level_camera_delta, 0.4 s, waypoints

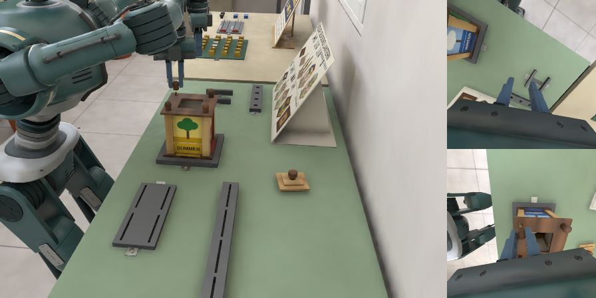R -129 432 1100, 0 100 0, 99 0 15, 17. L -78 407 1315, 0 100 0, -16 0 99, 32. Base. Camera 621, 0 51 86, 100 -1 0

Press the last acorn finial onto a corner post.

R498514505500500500483 B500500500
